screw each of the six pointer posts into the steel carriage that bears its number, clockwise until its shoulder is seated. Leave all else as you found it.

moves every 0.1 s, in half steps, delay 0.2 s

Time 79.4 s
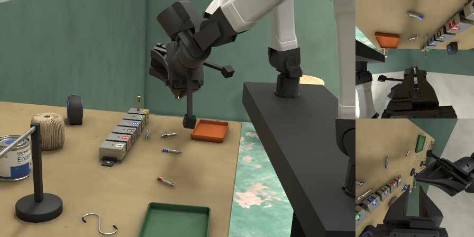C518 R503579542469534411503407463024 L503581537485553583402500482007

R505514489
hold
R503510497
R503510497501500498476
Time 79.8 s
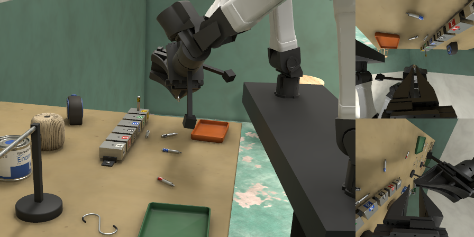C518 R504580540469534411504407463024 L503581537485553583402500482007

hold
hold
hold
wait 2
L500490500503502503517
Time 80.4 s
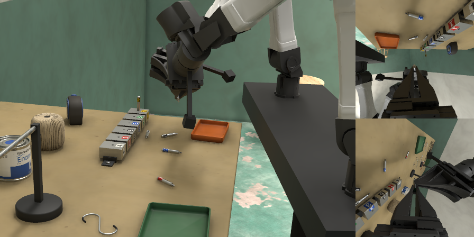C518 R504580540469534411503407463007 L503581537485553583402500482007

hold
hold
L501488503
R500500509502500501500 L503488493502502501500
R490482528501502503500 L503488473
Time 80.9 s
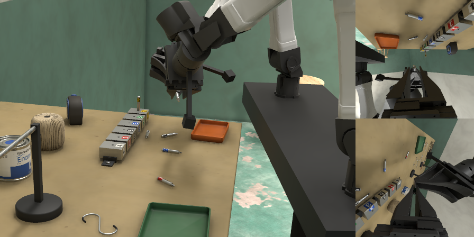C518 R504580540469534411503407463007 L503581537484553583402499482024

R477476542507500509500 L510486452498498499500
R456482546518502519500 L515486435495494496500
R443500541532498527500 L520486428488486493500
R443518530544494530500 L516490433479474489500
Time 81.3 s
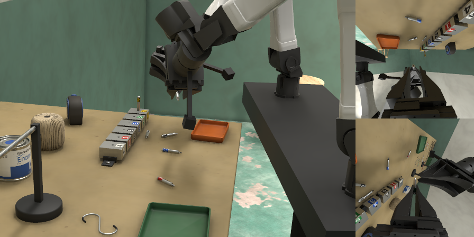C518 R500579547467539414506410457007 L504579529483555582402500480024

R449528526550490530500 L515496439471464487500
R455534528553488528500 L513500440467460486500
R463536530555482524500 L512498446470462489500
R469530530554478521500 L509492460476470494500
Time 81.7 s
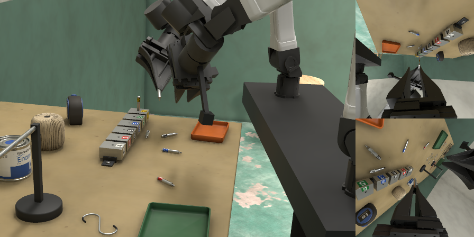C518 R490584553461557428526431432007 L507579517473570566409503460024

R474522535555476519500 L504486471483476499500
R479514539554474517500 L502486481489484500500
R482510542552470516500 L500486489494490499500
R483510545551468513500 L500488496
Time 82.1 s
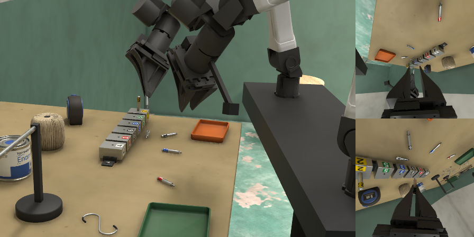C518 R486588559462574444543460419007 L508579511466579552416500445024

R483512540546470509500
R481514533539474506500
R479518524524482504500
R475524513
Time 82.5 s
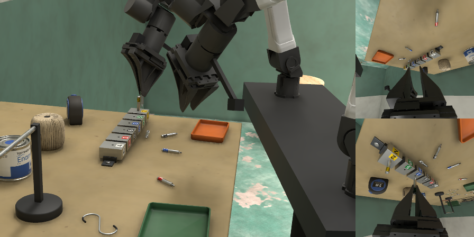C518 R482590567465586463561491421007 L508579509466580549418500443024

R476526505
R479522504499500502500
R483514504
hold
